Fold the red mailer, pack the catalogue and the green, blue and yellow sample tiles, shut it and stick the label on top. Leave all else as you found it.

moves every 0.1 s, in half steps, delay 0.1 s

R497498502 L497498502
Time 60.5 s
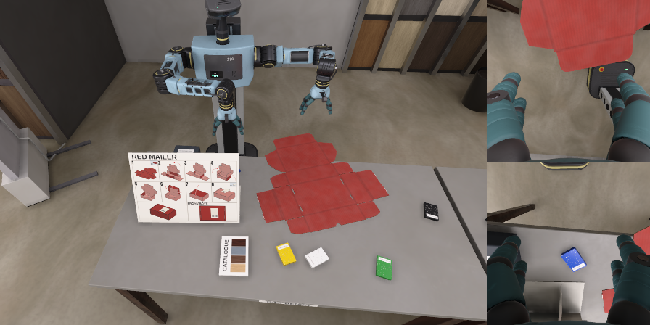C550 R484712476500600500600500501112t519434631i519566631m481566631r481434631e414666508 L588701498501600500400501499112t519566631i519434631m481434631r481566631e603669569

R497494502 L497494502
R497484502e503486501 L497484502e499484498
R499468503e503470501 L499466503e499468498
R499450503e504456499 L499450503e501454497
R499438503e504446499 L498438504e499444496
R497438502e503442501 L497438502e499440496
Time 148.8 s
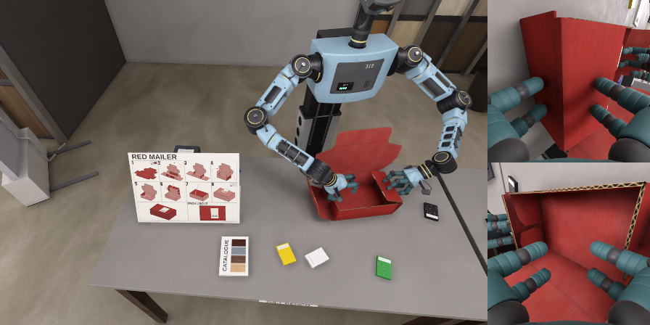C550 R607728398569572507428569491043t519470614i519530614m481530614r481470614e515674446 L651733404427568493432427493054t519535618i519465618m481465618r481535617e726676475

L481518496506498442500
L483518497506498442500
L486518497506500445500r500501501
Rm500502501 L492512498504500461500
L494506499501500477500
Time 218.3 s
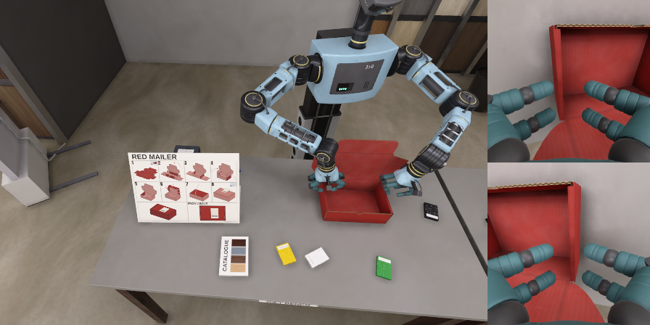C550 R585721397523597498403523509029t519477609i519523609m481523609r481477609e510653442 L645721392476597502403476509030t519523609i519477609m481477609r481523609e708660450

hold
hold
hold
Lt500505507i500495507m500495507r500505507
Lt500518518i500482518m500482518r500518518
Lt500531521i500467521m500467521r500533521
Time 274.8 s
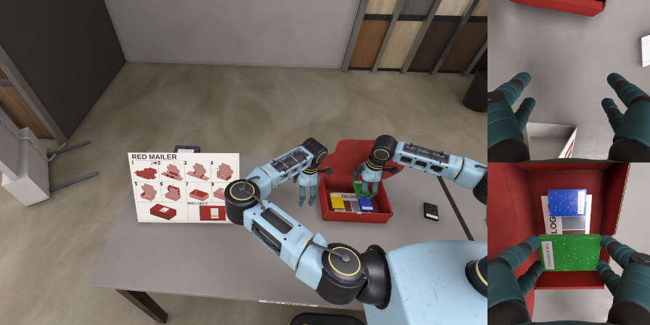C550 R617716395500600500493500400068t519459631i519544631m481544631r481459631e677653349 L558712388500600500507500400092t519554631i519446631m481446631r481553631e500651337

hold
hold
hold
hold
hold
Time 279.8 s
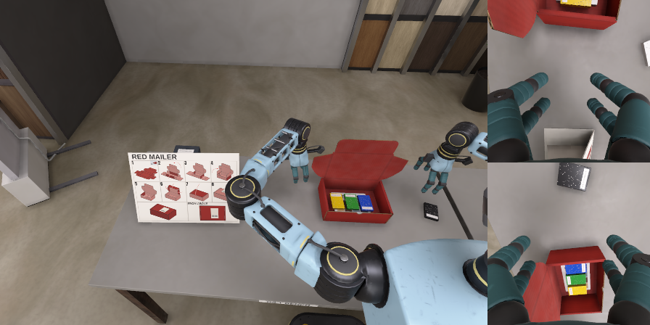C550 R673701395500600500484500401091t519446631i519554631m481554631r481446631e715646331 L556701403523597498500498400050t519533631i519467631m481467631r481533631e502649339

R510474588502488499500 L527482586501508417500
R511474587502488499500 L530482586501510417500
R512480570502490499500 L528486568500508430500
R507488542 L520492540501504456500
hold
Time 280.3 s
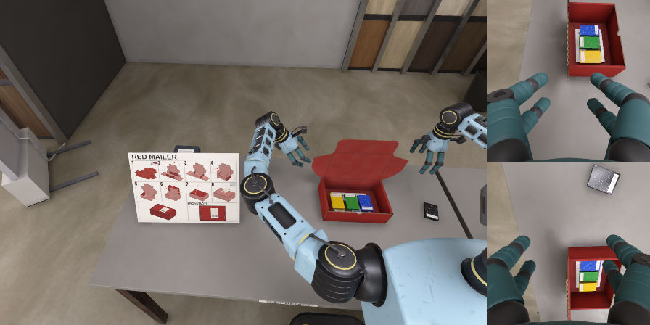C550 R675696413500600499492499400091t519446631i519554631m481554631r481446631e702644340 L562697421571570494493499400050t519533631i519467631m481467631r481533631e513656346

L504498499
R499496496 L501498494
R501498497
hold
hold
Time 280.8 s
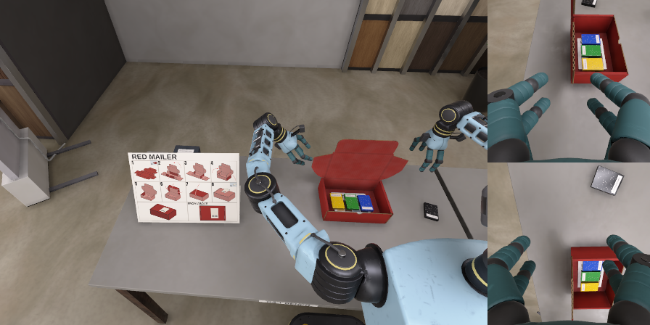C550 R675696414500600500493500400091t519446631i519554631m481554631r481446631e700643342 L563697422574567495493500400050t519533631i519467631m481467631r481533631e516658348

hold
R501498494
L503496493
hold
hold
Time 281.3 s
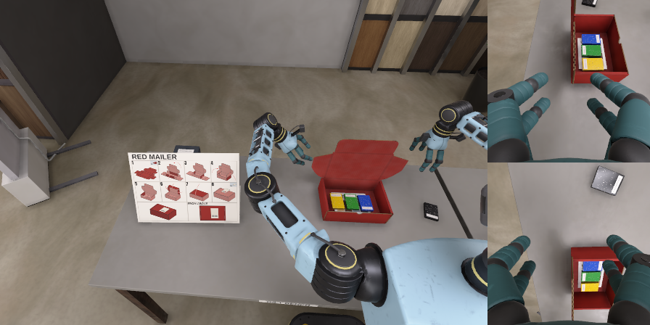C550 R675696414500600500493500400091t519446631i519554631m481554631r481446631e700643342 L563697422574567495493500400050t519533631i519467631m481467631r481533631e516658348

hold
R487504499t500507501i500495500m500495500r500505500 L514510495t500494500i500506500m500506500r500494500
R474508498t500513501i500489500m500489500r500511500 L525522495t500488500i500512500m500512500r500488500
R463510499t500512500i500489500r500511500 L534530493t500488500i500512500m500512500r500488500
R458512500t500511500i500489500m500489500r500511500 L537532494t500498500i500503500m500503500r500498500
R457512501t500511500i500489500m500489500r500511500 L539532493t500493498i500510497m500510497r500490498
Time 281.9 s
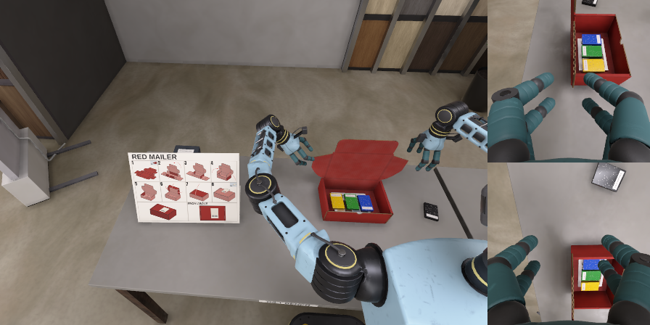C550 R672697415500600500493500400072t519457632i519546631m481546632r481454631e699644342 L566700422574567495493500400031t519523631i519476631m481476631r481524631e517659348

R457512501t500512500i500489500m500489500r500511500 L539532493t500498499i500503499m500503499r500498499
R458512500t500512500i500489500m500489500r500511500 L537532494t500492498i500511497m500511497r500489497
R458512500t500512500i500488500m500488500r500512500 L537532494t500499501i500500501m500500501r500500501
R458512500i500488500m500487500r500512500 L539532493t500497499i500505499m500505499r500494499
R460510498t500506500i500489500m500488500r500511500 L537528494t500502501i500497502m500497502r500503502
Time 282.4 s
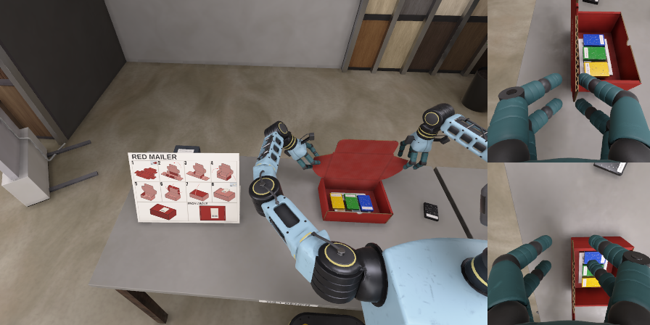C550 R663700415500600500493500400040t519474632i519530631m481531632r481470632e694645345 L574707421574567494493500400016t519517630i519485629m481484629r481516629e519663348

R472508498t500504499i500494499m500493499r500506499 L525520495i500497501m500497501
Rt500504499i500496499m500495499r500505499 L514510495e512498506
Rt500501500i500498500m500498500r500502500
Rm500499500
hold
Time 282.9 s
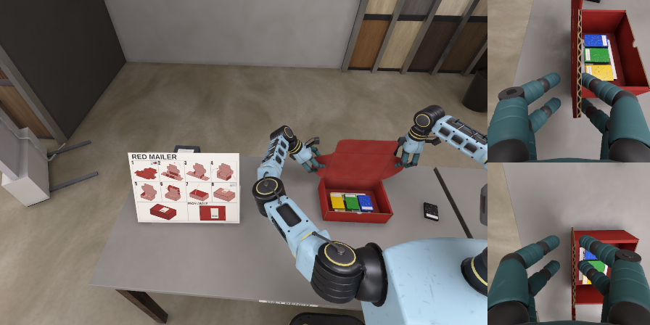C550 R657701416500600500493500400022t519482631i519520631m481519631r481480631e690646346 L579711421574567494493500400021t519519631i519482631m481481631r481519631e521664349

L501498497
Rt500505500i500495500m500495500r500506500 Lt500496500i500504500m500504500r500495500
hold
Rt500506500i500494500m500495500r500506500 Lt500496500i500504500m500504500r500495500
Rt500506500i500494500m500495500r500506500 Lt500496500i500504500m500504500r500495500
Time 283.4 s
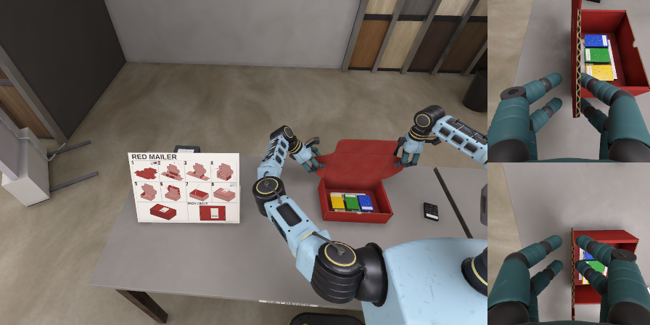C550 R657701416500600500493500400014t519485631i519516631m481516631r481485631e690646346 L579712421574567495493500400015t519516631i519484631m481484631r481516631e521664349

Rt500506500i500495500m500495500r500506500 Lt500496500i500504500m500504500r500499500
Rt500506500i500494500m500495500r500506500 Lt500495500i500504500m500504500
Rt500506500i500494500m500495500r500506500 Lt500497500i500504500m500504500
Ri500494500m500495500r500505500 Lt500501500i500504500m500504500r500501500
Rt500502499i500498499m500498499r500502499 Li500504500m500504500
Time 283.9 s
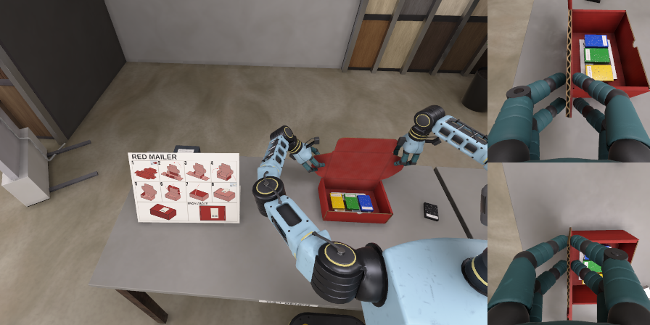C550 R657701416500600500493500400000t519493632i519509632m481510632r481493632e690646346 L579711421574567495493500400005t519511631i519490631m481490631r481514631e521664349

Rt500512493i500482490m500483491r500517490 Li500504500m500504500
Rt500522486i500468478m500468479r500532478 Li500504500m500504500
Rt500528480i500460466m500460467r500539467 Lt500496499i500504499m500504499r500494498
Rt500527481i500461467m500461468r500538468 Lt500490496i500511494m500511494r500485494
Rm500462469r500537469 Lt500499500i500501500m500501500r500495500
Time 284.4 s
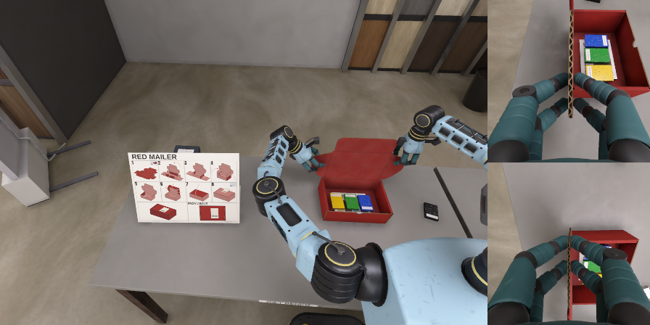C550 R657702416500600500493500400000t519495630i519507631m481507631r481495630e690646346 L579712421574567495493500400001t519512631i519495631m481495630r481513631e521664349

Rt500526482i500461468 Lt500497499i500506498m500505498r500496499
Lt500492496i500514493m500513493r500488494
Lt500486493i500522487m500521488r500480489
hold
Li500520488
Lm500519489
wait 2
R500496493500510500500 L500498493500488500500
R498496482502530499500e511494495 L500498483500468500500
R496496473502550499500e519496492 L501498473503450501500
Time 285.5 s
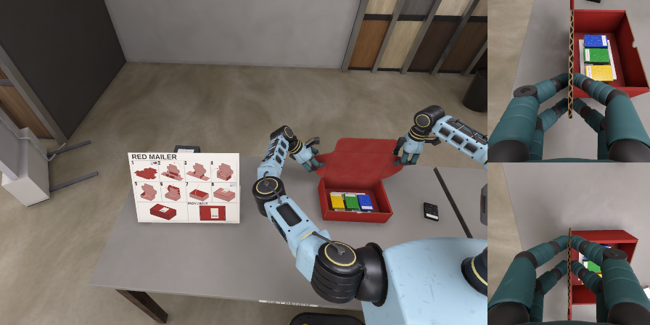C550 R657702416500600500492500400000t519495630i519507631m481507630r481495630e690646346 L579712421574567495494500400000t519510630i519496630m481497630r481510630e521664349

R493496468503560501500e523496491 L502498464503440501500
R491498470503564501500 L504498463502438499500
R490500471504564502500 L509500464503436498500
R488500472504564502500 L512500468503436498500
R486500473504564502500 L514502468504438495500
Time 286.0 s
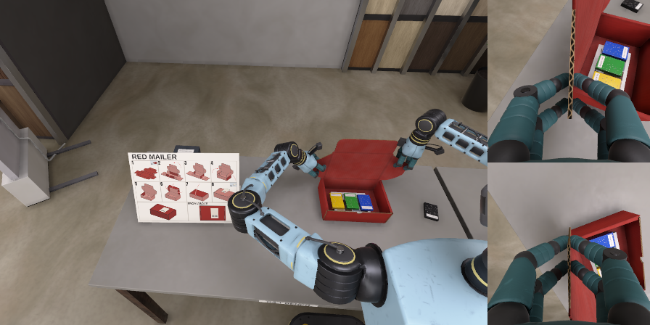C550 R656701410501600501453502412000t519495630i519507631m481507631r481495630e696646344 L579712416569568526534502406000t519510630i519497630m481496630r481510630e502663336

R484500477504564502500 L517502469503440493500
R482500478504564502500 L520504469501440494500
R481500479505564504500 L524504471501440494500
R479500480505564504500e505498497 L525504476503440493500
R480500482505564504500e502496499 L527502479503442491500
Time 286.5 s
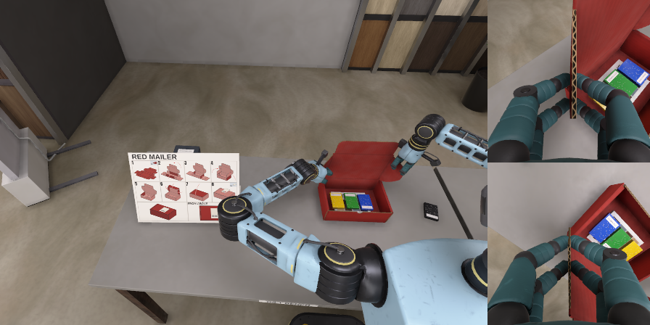C550 R653702406501600504419504442000t519495630i519507631m481507630r481495630e699647342 L582712411552565555571502430000t519510630i519496630m481496630r481510630e497661330

R478500486506564505500 L527502483503442491500
R477500487506564505500 L527502486502442489500
R478500489505564507500 L528502488503442491500
R476500490505564507500 L529502490505442489500e562578513
R477500491505564507500 L529502492505444489500t500488495r500482491e577590506
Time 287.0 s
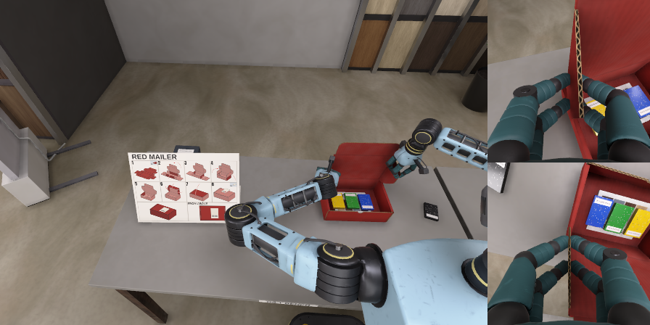C550 R648702403501600508401502485000t519495630i519507631m481507630r481495631e699647342 L586712408530561573594497465000t519510630i519496630m481497630r481510630e502672331

R478502489511554505500 L522506490508452487500e570592488
R483506483517538503500 L514510485514470488500e548578472
R489512474526518502500 L506514481522488490500e519562453
R493516466532504500500 L500518478530502491500e497548439
R497520463535496498500 L497522478534510493500e487540431
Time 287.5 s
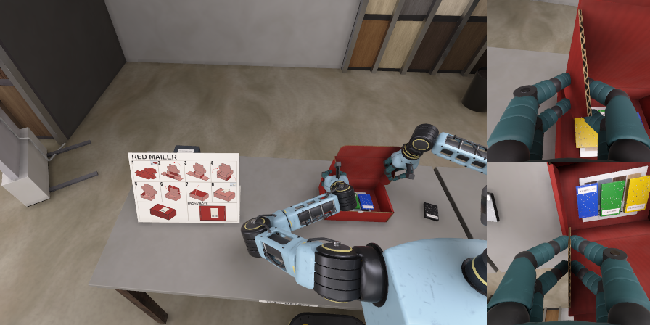C550 R645704401502599515402499521000t519495630i519507631m481507630r481495631e701648341 L590713406513553584599489492000t519510630i519496630m481497630r481510630e513688328

R498522465534492496500 L495522479537514497500e484534431
R499522467533490495500 L494524480533516499500e486528434
R498522470532488493500t500525483i500461467 L493524483532516500500e493530430
R498524470532488493500 L494524485532518500500e505540419
R498524470532488493500 L494524485533518502500e524552401
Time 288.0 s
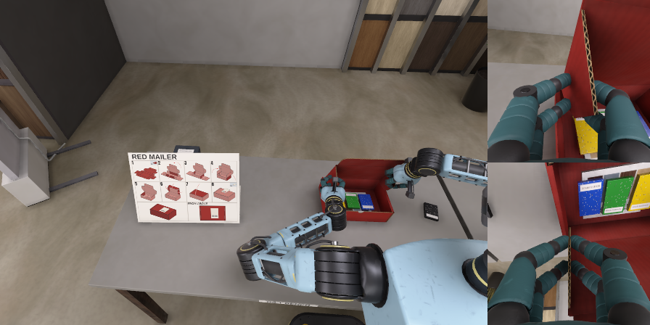C550 R645708394504592538401497516000t519495630i519507631m481507630r481495631e709649336 L589717402522531592597489480000t519510630i519497630m481497629r481511630e510695314

R497520475525490495500 L494522485526514502500e530548406
R498512482517492496500 L495516489517508503500m500518490r500480489
L495510493
hold
hold
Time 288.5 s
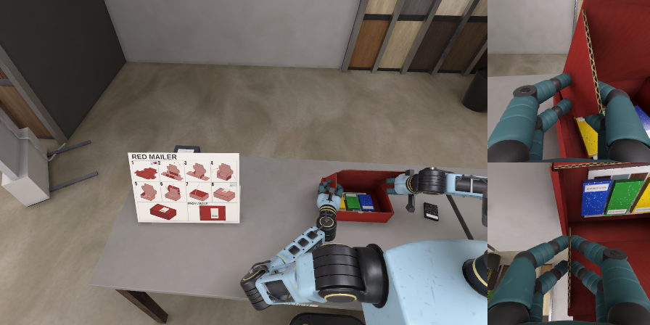C550 R645711390504585552401498511000t519495630i519507631m481507630r481495631e712652333 L589719400531516594595493470000t519510630i519496630m481497629r481511631e513702299

hold
Rt500514493i500477487m500478488r500522487
Rt500501500i500501500m500501500r500501500
Rt500498500i500502500m500502500r500498500
Rt500496500i500504500m500504500r500496500
R498500501t500489499i500509499m500510499r500490499
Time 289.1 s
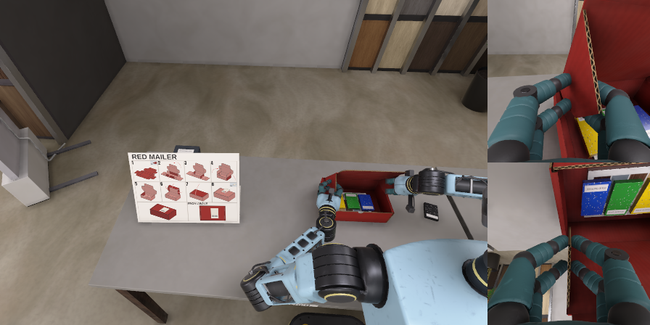C550 R645711390504585552401498511001t519493631i519510631m481509631r481491632e712652333 L588719400531516594595493470000t519510631i519497630m481497629r481511631e514702298

Rt500475499i500522499m500522500r500476498
Rt500471498i500521500m500521500r500473498
Rt500476498r500483499
Rt500494500r500494500 Lm500517490
Rt500504502m500503500r500500501
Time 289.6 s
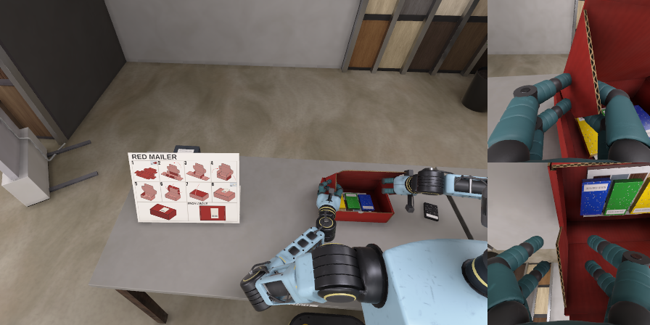C550 R644711391504585553401499510054t519460629i519531631m481531631r481466630e712652333 L588719400531516594595493470000t519511631i519497630m481497629r481511631e513702298

R502484482
R503458452t500504501
R522442436499496498500
R554442441497488495500
R583450462494478492500
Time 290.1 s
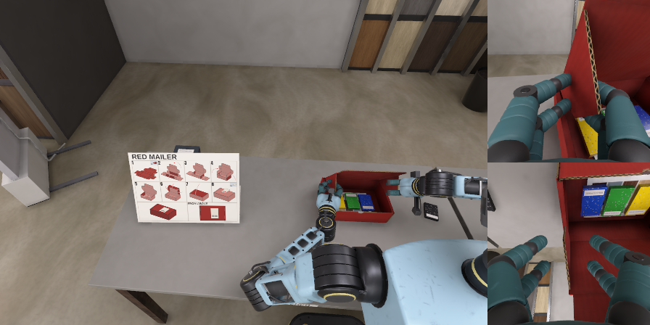C550 R646705384504585553400499509050t519467631i519533631m481532631r481467631e715650331 L588719400531516594595493470000t519511631i519497630m481497629r481511631e513702298

R597456482492468488500e571466410
R585450500489454484500
R558438514485440479500 Lt500486493i500519489m500516491
R533426523483430475500
R516420530482424474500
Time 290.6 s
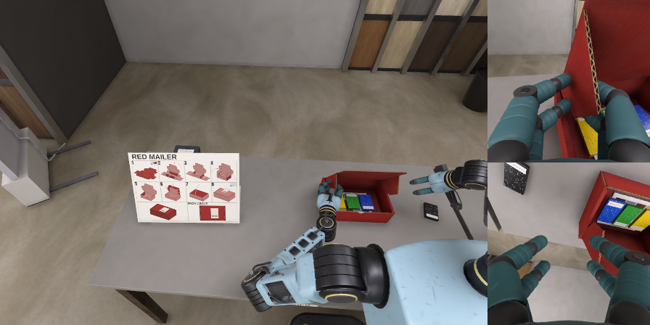C550 R662694382498588547403509478050t519467631i519533631m481532631r481467631e727643315 L589719400531516594595494470000t519511631i519497630m481497629r481511631e514702298

R501420533481420472500
R488422532481420472500
R467430533481422472500
R441444534482426474500e436464576
R412458534483430475500e415464588
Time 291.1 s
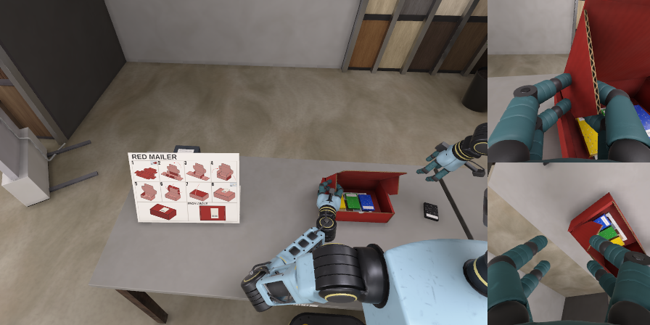C550 R661679389494595531433519428050t519467631i519533631m481532631r481467631e723636321 L589719400531516594595494470000t519511631i519497630m481497629r481511631e514702298

R390470534484432477500e395466591
R376480535484432477500e379468588
R372488532485432479500e369476581
R372496530489442481500
R380510527494460487500
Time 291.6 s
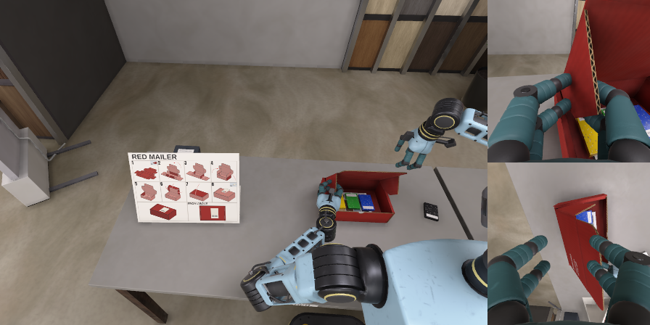C550 R637673396499599516480515403050t519467631i519533631m481532631r481467631e701629339 L589719400531516594595494470000t519511631i519497630m481497629r481511630e514702298

R387524522497478492500
R395538521
R408546515
R425550508
R448546492
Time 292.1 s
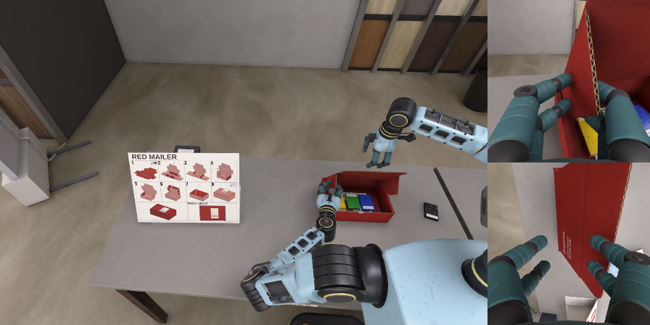C550 R614679400502599513494513401050t519467631i519533631m481532631r481467631e677631348 L588719400531516594595494470000t519511631i519497630m481497629r481511630e514702298

R472542478499502503500
R490536468495502503500e504510502
R499538467489500502500m500501500e508514502 Li500517490m500516492r500479489
R501542470484500501500
R502548474484500501500i500503501m500503501
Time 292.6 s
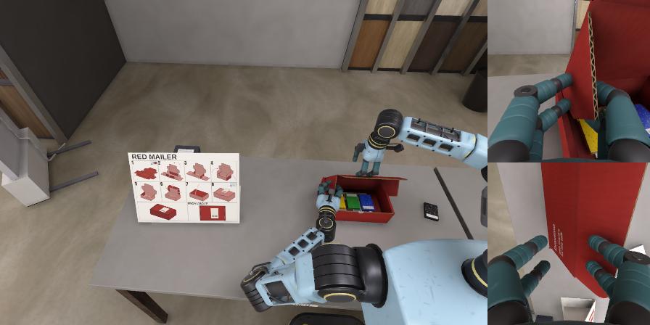C550 R609688396501600509494509401047t519467631i519531631m481530630r481467631e673634349 L588720400531516594595494470000t519511630i519498629m481496630r481510630e514702298

R502552482484500501500i500504501m500505501 Li500516491m500519489r500481489
R502556489486500500500i500505501
R503558498490500500500i500506501m500507502
R505558507m500507502 Lm500521487r500482490
R503548508i500505501
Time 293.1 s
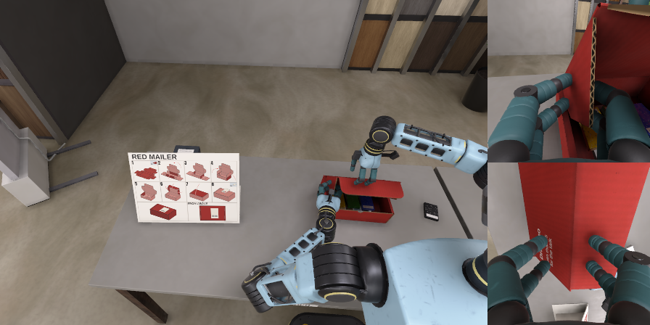C550 R609697394500600498494498400049t519467631i519533631m481531630r481467631e671640350 L589720400531515594595494470000t518511630i519498629m481495631r481509630e514702298

R503532505i500501500m500506501
Rm500504501
Ri500499500m500502501
Rm500500501
Ri500499501m500498500
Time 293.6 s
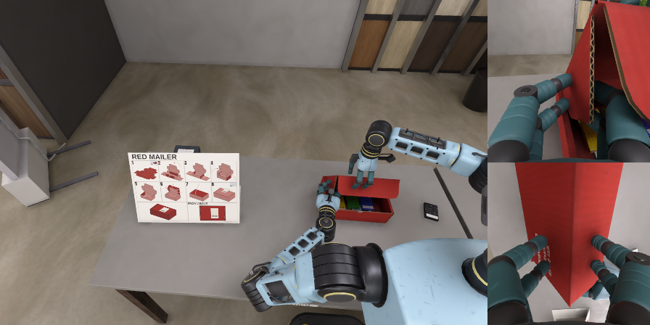C550 R609702395500600497494497400051t519467631i519535631m481538632r481467631e670643350 L588720400530516594595494470000t518511630i519498629m481495631r481509630e514702298

Ri500498501 Lt500489495i500512494m500516491r500487493
Rm500497499 Lt500496499i500504498m500506498r500495498
R503502498m500497499 Lt500501500i500499500m500499500r500501500
R504500495m500496499 Lt500503500i500497500m500497500r500503500
R504498495 Lt500505500i500495500m500495500r500505500
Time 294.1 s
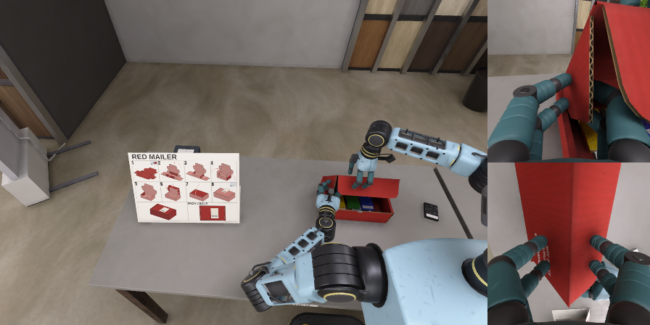C550 R608702395501600497494498400050t519467631i519533631m481535631r481467631e670643350 L588720400530516594595494470001t518513631i519496630m481493632r481510630e514702298

R504496495 Lt500518500i500477500m500478499r500518500
R505496497 Lt500515501i500477501r500516501
R505496497i500499500m500497500 Lt500509500i500483501m500485500
R505496497 Lm500494500r500505500
R504496495503500501500 Li500497500
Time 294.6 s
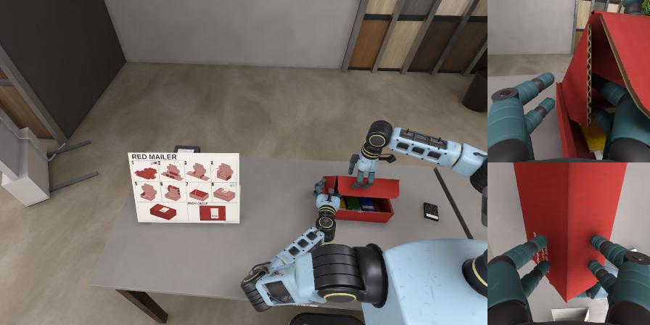C550 R608701394500600498494498400050t519467631i519533631m481534631r481467631e670642350 L588720400531516594595494470038t518528631i519474631m481473631r481527631e514702298

R504496495i500499500 L502498492
R504496492504500499500 L492492460e495504457
R503496491506502501500 L477486424498500501500e489500413
R504496488507502500500 L459480405492500498500e471486394
R504496488507500500500e511490498 L442476409482502498500e448460410
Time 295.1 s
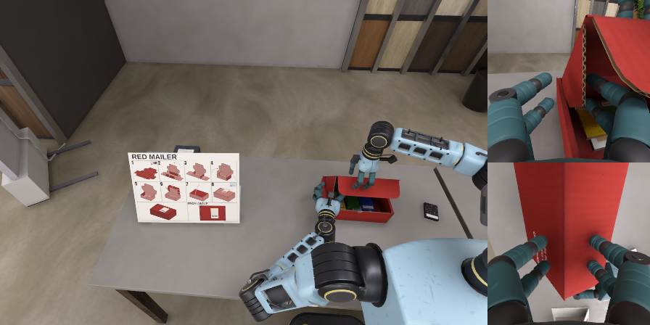C550 R608700393500600500493500400049t519467631i519532631m481532631r481467631e672642350 L586719393531517594595493470040t518528631i519472631m481472631r481528631e513702292

L420474441461506496500e408420469
L411478474439510493500e381384528
Ri500501500m500501500 L433490505424516492500e386370588
L463504523418520491500e417380620
L490518538417520492500
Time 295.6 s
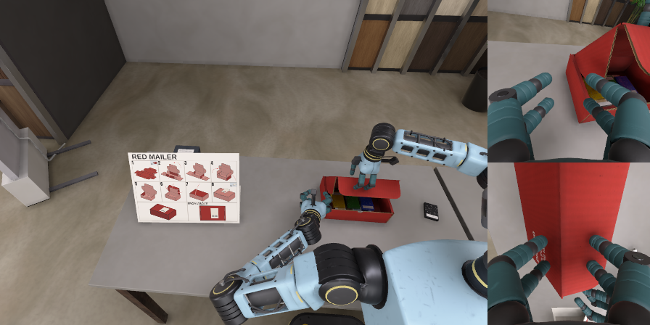C550 R609699391501600502494502400050t519467631i519533631m481532631r481467631e673640350 L571716384538547580592478469040t518528631i519472631m481472631r481528631e495686287

L503526547417520492500
L515530550416520490500
L524530549416522487500
L533532538417518489500
Rm500500501 L537536526418512493500
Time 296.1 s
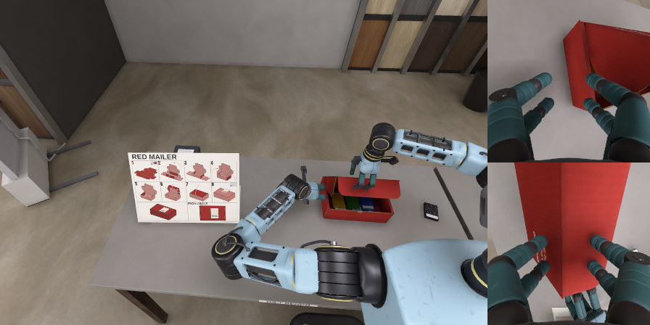C550 R609699392501600502494502400050t519467631i519533631m481533631r481467631e673640350 L572724393551579534586454477040t518528631i519472631m481472631r481528631e495679312

L535536512431508499500
L528534505448504502500
L517528500470500502500
L509524499
hold
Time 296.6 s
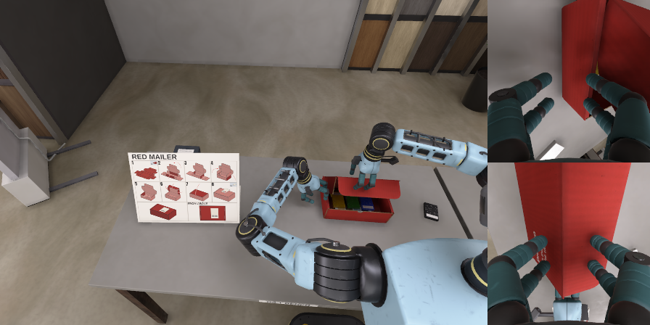C550 R609699392501600502494502400050t519467631i519533631m481533632r481467631e673640350 L578732395554584497584446494040t518528631i519472631m481472631r481528631e510684329

L501510497499500503500
hold
Rm500500499
Lr500498501
Lt501499500r500497501
R503508501503502501500
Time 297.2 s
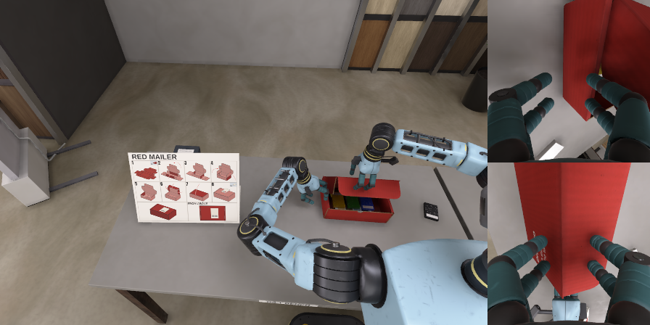C550 R609699391501600502494502400050t519467631i519533631m481533631r481467631e673640350 L578732395554584496584446494041t518529631i519472631m481472631r481530631e512685330

R506520505504506499500 Lr500496501
R508534509507508500500
R508544512512506499500
R506550505520504498500 Lr500495500
R505552494531502496500m500498501
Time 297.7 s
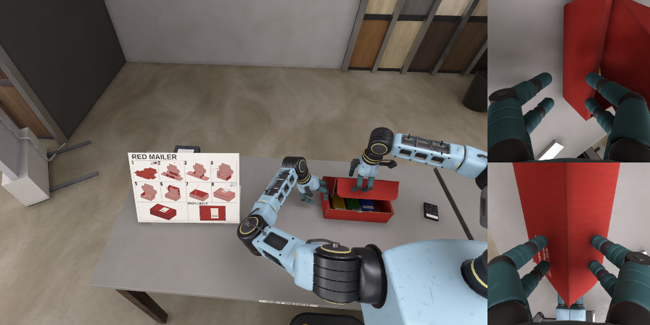C550 R609704393501600506490506401051t519467631i519534631m481535631r481467631e674642350 L578732395554584496584446495040t519528631i519472631m481472631r481530631e512685330

R504550481541500496500i500498500
R503550473545500495500i500497500 Lr500494500
R501548470548498496500m500496500e513496498
R500548471545498495500i500497500m500496500
R500548471544498497500m500496500 Lr500494500
